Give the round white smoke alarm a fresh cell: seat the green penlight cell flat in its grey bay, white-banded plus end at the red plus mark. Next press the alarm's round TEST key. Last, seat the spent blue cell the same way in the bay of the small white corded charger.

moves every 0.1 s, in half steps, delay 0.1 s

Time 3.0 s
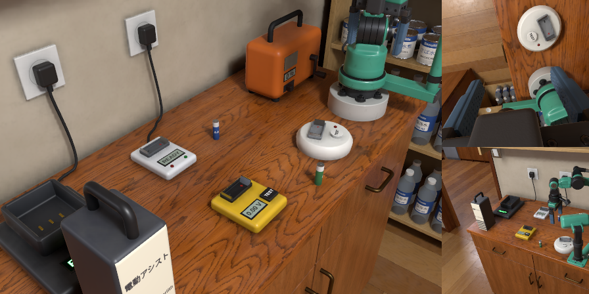C535 R566578437500600500423500564076

hold
R495506497500504498500
R487514493502510492500
R482524488503518486500
R479530485502524482500
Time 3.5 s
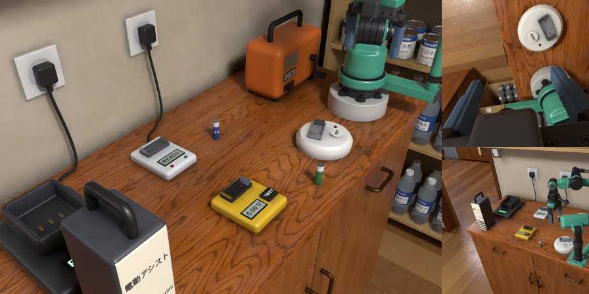C535 R563580435505600501428503569076

R477534482503528478500
R475536482503530478464
R473538482505530479500
R473540482505530479500
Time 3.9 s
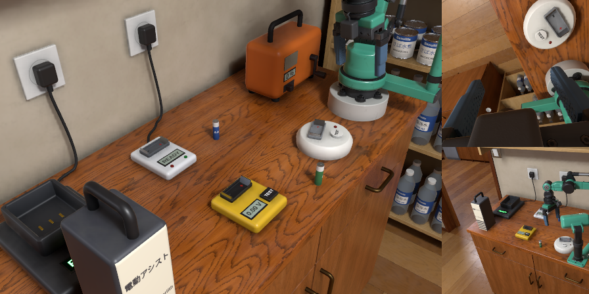C535 R558589431523597501448512584072

R473542482503530476500
R475542482503530476500
R476540480505528479500
R476542480505530479500
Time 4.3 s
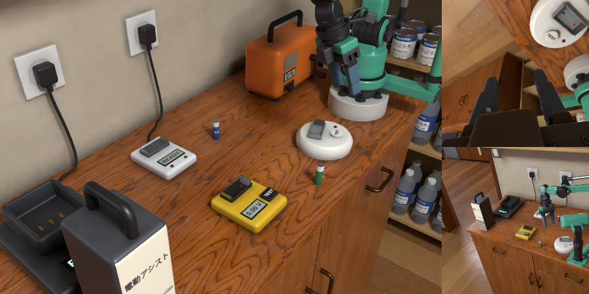C535 R553597428537593498466516593040

R478542481503530478500
R477542482503530478500
R477540482505528479500
R477540482505530479500
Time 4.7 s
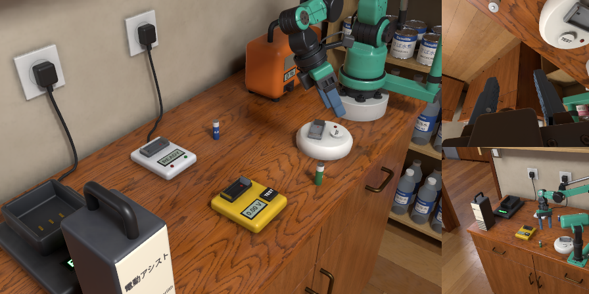C535 R548605424550586491489517598040

R479540483503530478500
R481538483503530478500
R483538484503530478500
R485536486505530479500
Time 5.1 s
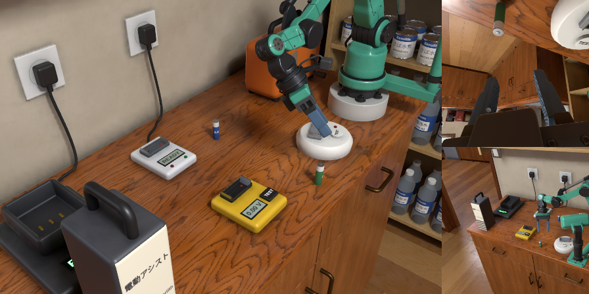C535 R544614420560577481514514598040

R487534487505528479500
R487532487503530478500
R490530490503530478500
R492526492505530479500
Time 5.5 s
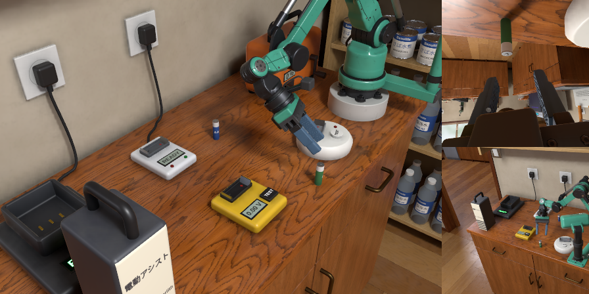C535 R542620418567568469536507593040

R494522492504526481500
R497518495503520486500
R498512498502512492500
R500504500501504496500
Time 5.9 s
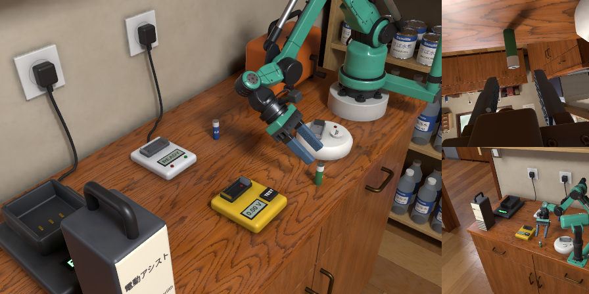C535 R541624417568561461550500587040

R500500500
hold
R500500500500500500490
R503512497
R508532494
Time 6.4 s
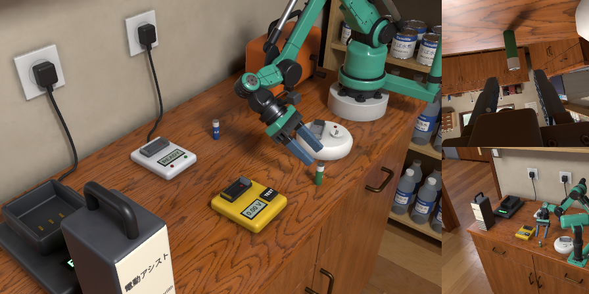C535 R541624417569561461550500587040

R510544492
R510544494498500500500
R505532497
R500514500
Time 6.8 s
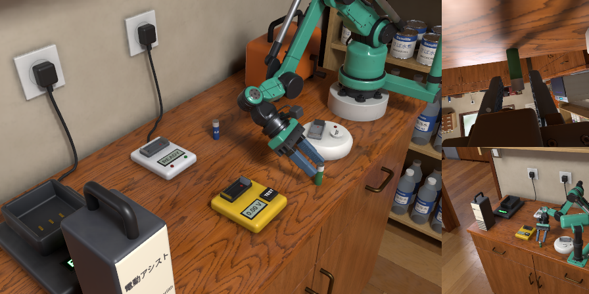C535 R543633415569560460550500587030

R500504500
R500500500500500502470
hold
R500500500500500500500
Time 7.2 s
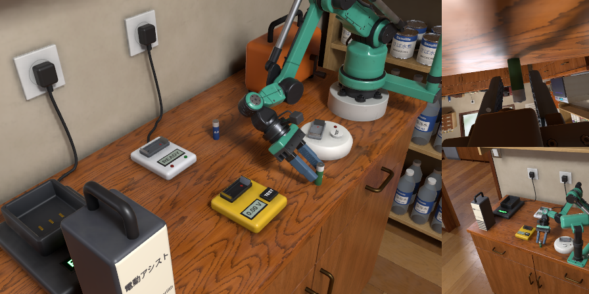C535 R543634415569561460550501587030

hold
hold
hold
hold
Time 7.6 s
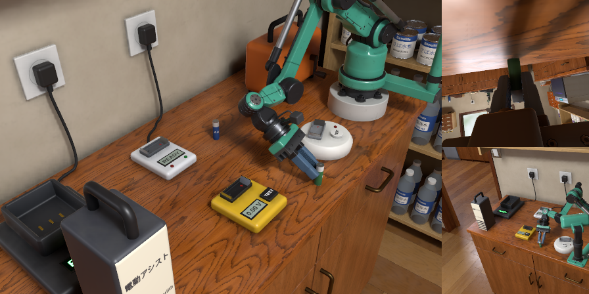C535 R543634415569561460550500587012

hold
R500490502499494506500
R501482504497486512500
R502476509494478515500
R501476513494472519500
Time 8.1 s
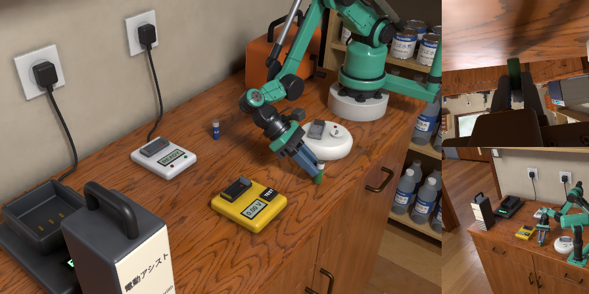C535 R543632416568564463544504590012

R502476517493470523500
R504476519493470523500
R503478521491470522500
R505478524491470522500
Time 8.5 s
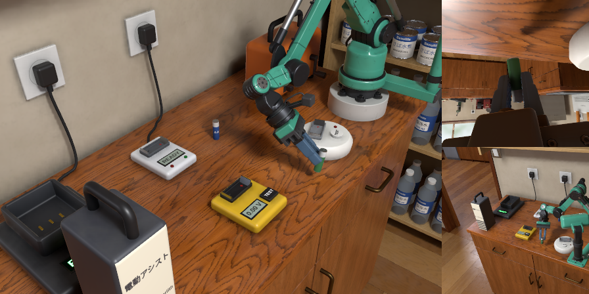C535 R544626419564572474523515596012

R504480526493470523500
R506480528493468523500
R505482530493468523500
R505484530493470521500
